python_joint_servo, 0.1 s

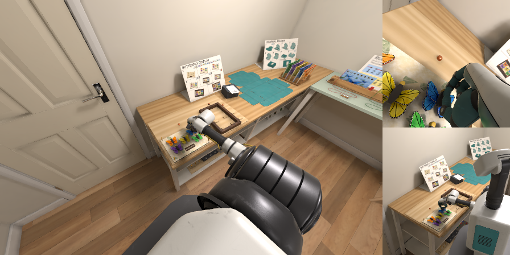R joints 0 38 87 29 -50 14, 450 -488 48, 3 -1 -100, 98 -21 3, 0, tips 17 40 106, 20 51 107, 6 46 60, -10 44 54, -22 43 49. Torso joints 439. Base. Head -46 49. Camera 45 -62 739, 46 -47 -75, -72 -70 0
arm.servo_j([0.000, 0.664, 1.516, 0.513, -0.865, 0.238])
arm.gripper.move(0.000)
arm.move_thumb(0.017, 0.040, 0.106)
arm.move_index(0.020, 0.051, 0.107)
arm.move_middle(0.006, 0.046, 0.060)
arm.move_ring(-0.010, 0.044, 0.054)
arm.move_little(-0.022, 0.043, 0.049)
torso.move(0.439)
base.move(0.000, 0.000, 0.000)
head.move(-0.800, 0.849)

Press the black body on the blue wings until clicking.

arm.servo_j([0.001, 0.654, 1.500, 0.506, -0.850, 0.231])
arm.move_thumb(0.017, 0.041, 0.105)
arm.move_index(0.019, 0.051, 0.107)
arm.move_middle(0.006, 0.044, 0.065)
arm.move_ring(-0.010, 0.042, 0.057)
arm.move_little(-0.021, 0.042, 0.052)
